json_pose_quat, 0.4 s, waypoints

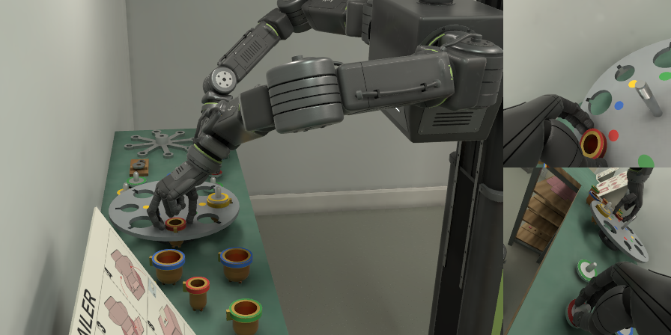R 438 -264 803, 0 0 -100, 34 94 0, 4, tips 13 29 104, 20 46 105, 5 47 105, -8 34 53, -18 33 49. L 537 86 852, 0 0 -100, -98 -22 0, 40, tips 13 -13 104, 20 -65 105, 5 -66 105, -9 -36 47, -18 -35 43. Base. Camera 539 1175 1419, -12 -91 -39, -99 13 1
{"right": {"position": [0.438, -0.264, 0.803], "rotation": [0.000, -0.171, -0.985, -0.001], "gripper": 0.004, "thumb": [0.013, 0.029, 0.104], "index": [0.020, 0.046, 0.105], "middle": [0.005, 0.047, 0.105], "ring": [-0.008, 0.034, 0.053], "little": [-0.018, 0.033, 0.049]}, "left": {"position": [0.537, 0.086, 0.852], "rotation": [0.002, -0.781, 0.624, 0.000], "gripper": 0.040, "thumb": [0.013, -0.013, 0.104], "index": [0.020, -0.065, 0.105], "middle": [0.005, -0.066, 0.105], "ring": [-0.009, -0.036, 0.047], "little": [-0.018, -0.035, 0.043]}, "base": [0.000, 0.000, 0.000]}

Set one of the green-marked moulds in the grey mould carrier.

{"right": {"position": [0.441, -0.252, 0.848], "gripper": 0.000, "thumb": [0.014, 0.038, 0.101], "index": [0.019, 0.043, 0.104], "middle": [0.005, 0.042, 0.103], "ring": [-0.008, 0.034, 0.051], "little": [-0.017, 0.033, 0.046]}, "left": {"position": [0.533, 0.096, 0.873], "rotation": [0.002, -0.758, 0.652, 0.001], "gripper": 0.048, "thumb": [0.013, -0.008, 0.104], "index": [0.020, -0.070, 0.105], "middle": [0.005, -0.070, 0.105], "ring": [-0.009, -0.034, 0.052], "little": [-0.018, -0.033, 0.046]}}
